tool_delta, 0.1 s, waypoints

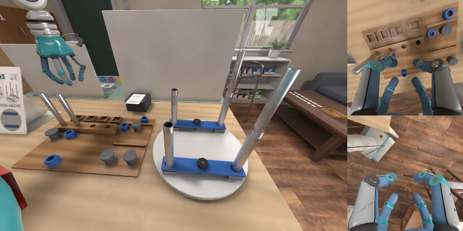R 456 -14 -112, 0 100 0, 85 0 -52, 47, tips 0 -30 123, 29 0 123, 0 30 123, -30 0 123. L -360 138 404, -1 100 1, 90 0 44, 42, tips 0 28 123, 28 0 123, 0 -27 123, -28 0 123. Base. Head 32 36. Camera 1172, 0 59 81, 100 0 0

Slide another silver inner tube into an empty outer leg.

R500499500500500500499i500500500m500500500r500500500 L534433517500500499499t500499500i501500500m500499500r500500500 B500500500 E499500
